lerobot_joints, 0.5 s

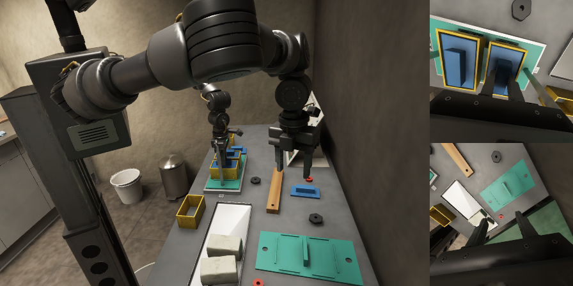R joints 114 52 -124 99 -74 12 -77, 508 -431 1118, 0 0 -100, 52 -85 0, 60. L joints 80 3 -113 83 -65 -7 -43, 485 47 907, 0 0 -100, -54 -84 0, 25. Torso joints 887. Base. Camera 173 -882 1486, 26 86 -44, 93 -35 -13
{"right_j1.pos": 114.4, "right_j2.pos": 52.2, "right_j3.pos": -123.9, "right_j4.pos": 99.5, "right_j5.pos": -73.7, "right_j6.pos": 12.0, "right_j7.pos": -76.8, "right_grip.pos": 54, "left_j1.pos": 79.9, "left_j2.pos": 3.3, "left_j3.pos": -113.4, "left_j4.pos": 83.2, "left_j5.pos": -65.0, "left_j6.pos": -7.1, "left_j7.pos": -42.6, "left_grip.pos": 23, "t1.pos": 886.8, "forward.pos": 0.0, "left.pos": 0.0, "turn_left.pos": 0.0}

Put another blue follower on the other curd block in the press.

{"right_j1.pos": 114.3, "right_j2.pos": 52.2, "right_j3.pos": -123.9, "right_j4.pos": 99.4, "right_j5.pos": -73.6, "right_j6.pos": 12.0, "right_j7.pos": -76.9, "right_grip.pos": 51, "left_j1.pos": 79.6, "left_j2.pos": 3.1, "left_j3.pos": -113.6, "left_j4.pos": 82.7, "left_j5.pos": -64.8, "left_j6.pos": -7.3, "left_j7.pos": -42.8, "left_grip.pos": 42, "t1.pos": 886.8, "forward.pos": 0.0, "left.pos": 0.0, "turn_left.pos": 0.0}
